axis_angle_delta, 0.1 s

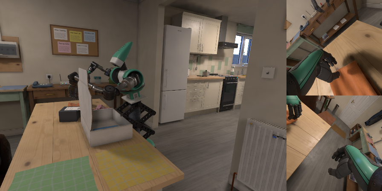R 433 -276 962, -1 0 -100, 100 0 -1, 34, tips 15 22 125, 21 71 125, 4 71 125, -12 71 122, -27 73 110. L 566 43 874, 0 7 -100, 4 100 7, 26, tips 15 -26 125, 21 -67 125, 4 -68 126, -12 -68 122, -28 -70 110. Base. Camera 688 1524 1205, -46 -86 -21, -88 47 3

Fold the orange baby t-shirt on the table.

right position: 0.0 0.0 0.0; gripper: 3.3; thumb: 0.0 -0.1 -0.1; index: 0.0 0.1 0.0; little: 0.0 0.0 0.0
left position: 0.1 -0.1 -0.7; rotation: 0.38 0.02 -0.92 2.0; gripper: 2.6; thumb: 0.0 0.0 -0.1; index: 0.0 0.0 0.0; middle: 0.0 0.0 0.0; ring: 0.0 0.0 0.0; little: 0.0 0.0 0.0
base: 0.0 0.0 0.0
